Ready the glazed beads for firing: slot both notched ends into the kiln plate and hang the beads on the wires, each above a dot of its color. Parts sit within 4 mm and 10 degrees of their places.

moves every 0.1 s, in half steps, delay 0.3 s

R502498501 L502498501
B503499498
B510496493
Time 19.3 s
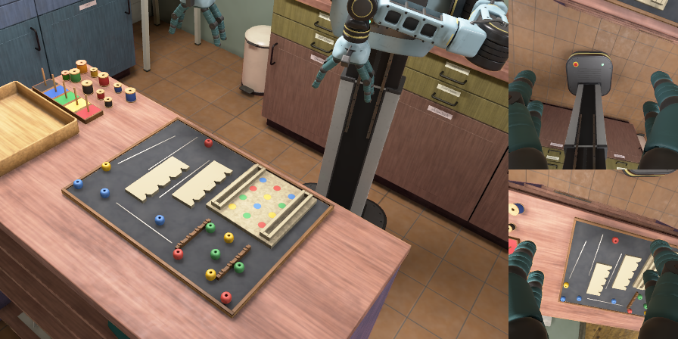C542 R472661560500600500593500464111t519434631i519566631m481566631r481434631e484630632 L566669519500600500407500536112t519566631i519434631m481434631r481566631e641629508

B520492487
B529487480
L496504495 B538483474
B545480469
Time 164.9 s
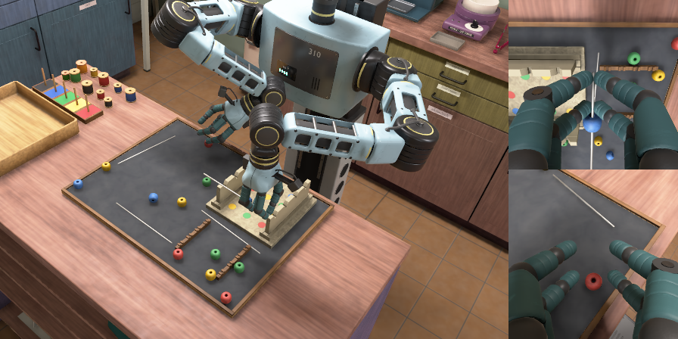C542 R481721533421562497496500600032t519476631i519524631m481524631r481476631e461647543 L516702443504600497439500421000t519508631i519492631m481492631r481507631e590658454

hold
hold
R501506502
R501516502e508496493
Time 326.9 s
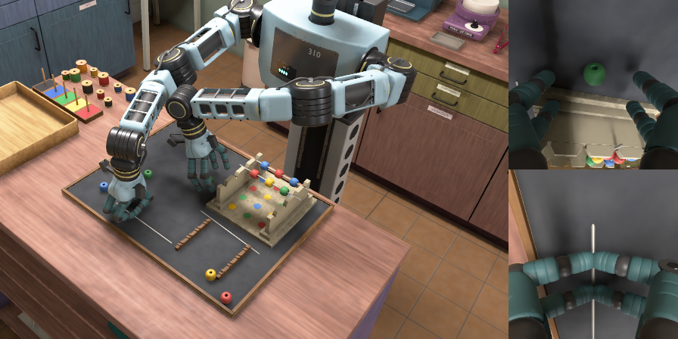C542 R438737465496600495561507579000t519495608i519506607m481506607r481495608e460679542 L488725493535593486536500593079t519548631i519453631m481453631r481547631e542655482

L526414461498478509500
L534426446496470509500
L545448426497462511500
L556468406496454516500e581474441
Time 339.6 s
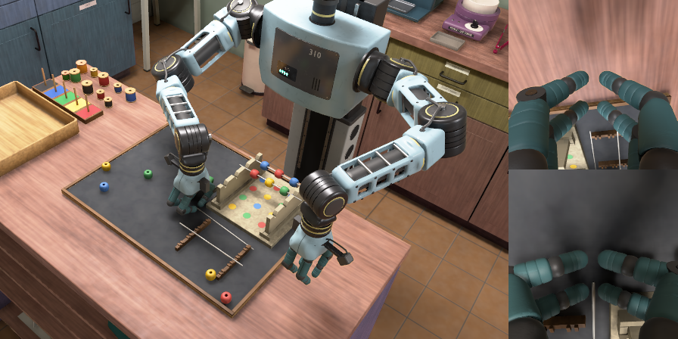C542 R476737474500600500566500576007t519488609i519512609m481512609r481488609e457688549 L541713412500600500430500429011t519514630i519487631m481487630r481513631e604649455

L501498502500498500500
hold
hold
Ri500501501
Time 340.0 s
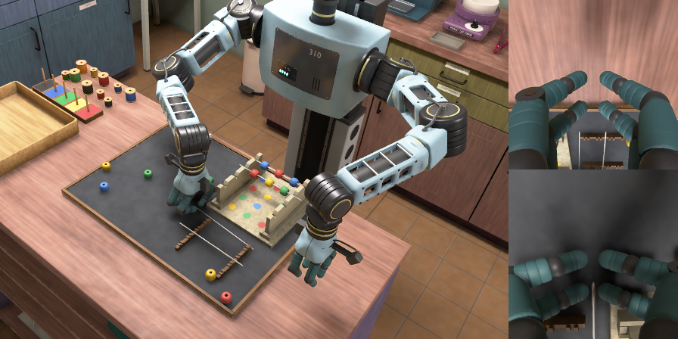C542 R476737474500600500566500576008t519488609i519513609m481512609r481488609e457688549 L542712410500600500439500421012t519514631i519486631m481486631r481514631e604649455

R499502502t500504500i500495500m500495500r500505500
R499504502500498500500t500505500
R499506502t500505500i500495500r500505500
Rt500505500i500495500m500495500r500505500
Rt500502500i500497500m500498500r500502500
Rt500501499i500498499m500498499r500502499
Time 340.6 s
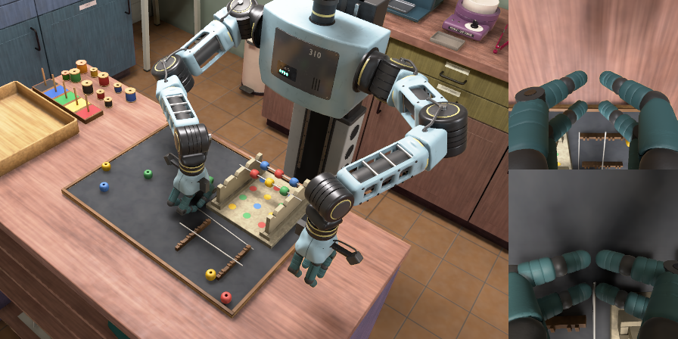C542 R476737474500600500565500576001t519492609i519509609m481508609r481492609e457688548 L542713410500600500439500421012t519514631i519486631m481486631r481514631e604649455

Rt500503498i500495497m500495497r500505497
Ri500496498m500496498r500504498
Rt500502499
R499500504
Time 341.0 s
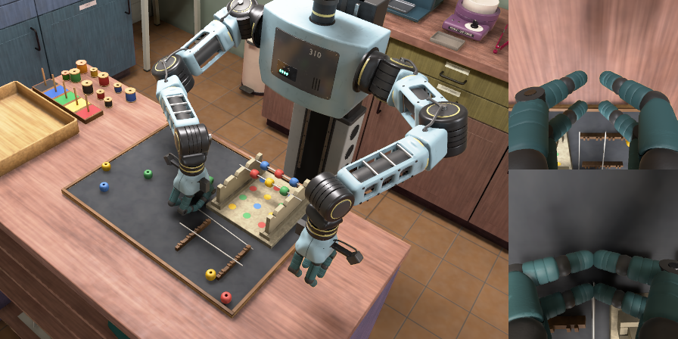C542 R476737474500600500565500576000t519493608i519507608m481506608r481494608e457688548 L542713410500600500439500421012t519514631i519486631m481486631r481514631e604649455

R496496507500502500500
R489494514
R481494520t500502499
R474494526i500496498m500497498r500503498
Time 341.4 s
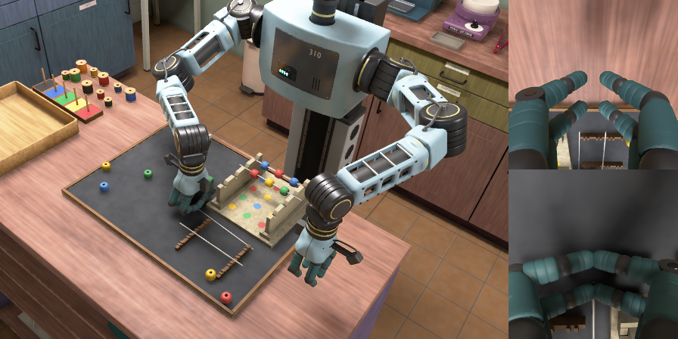C542 R476737474500600500565500576000t519494608i519506608m481505608r481495608e457688549 L542713410500600500439500421012t519514631i519486631m481486631r481514631e604649455

R469496530t500503498i500496497m500496497r500504497
R466498533i500495497
R464498534
R465500531
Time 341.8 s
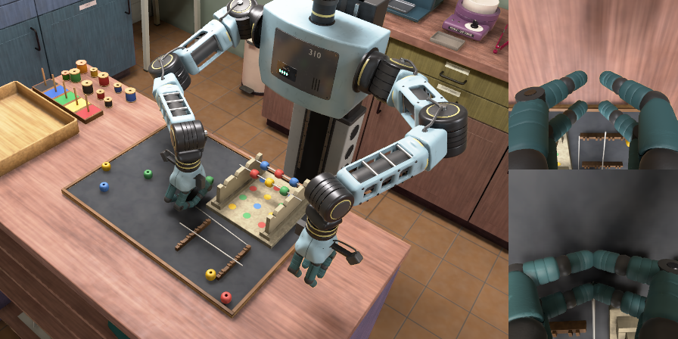C542 R472736478500600500566500575000t519494608i519506609m481505608r481495608e454688552 L542713410500600500439500421012t519514631i519486631m481486631r481514631e604649455

R469498528t500501500i500499499m500500499r500500499
R476500524t500500499
R484498517t500500499i500500499m500501499
Rr500500499
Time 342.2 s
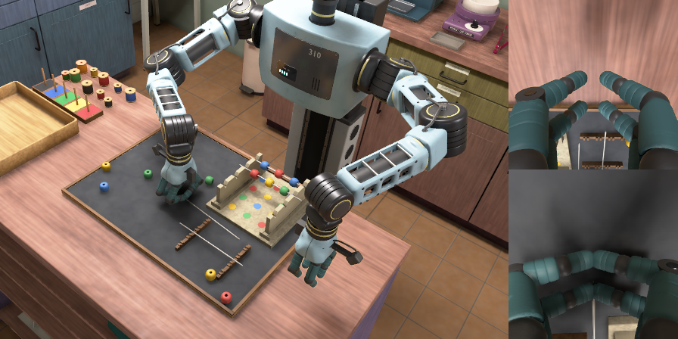C542 R467736482500600500566500575000t519494608i519506608m481505608r481495608e451689556 L542713410500600500439500421012t519514631i519486631m481486631r481514631e604649455

Ri500499499r500499500
Rt500501500
hold
Ri500498499
